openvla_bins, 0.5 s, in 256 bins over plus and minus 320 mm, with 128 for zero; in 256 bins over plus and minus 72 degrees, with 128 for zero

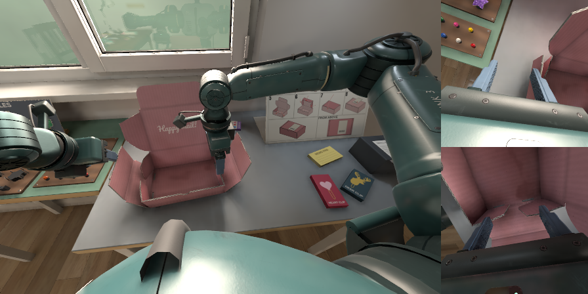R -12 32 459, -1 70 72, -22 -70 68, 85. L -309 34 400, -13 20 97, 98 -15 16, 60. Base. Head -15 45. Camera 431, 0 -71 -70

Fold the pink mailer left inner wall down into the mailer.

127 129 128 128 128 128 134 154 121 130 128 128 128 139 128 128 128 128 128
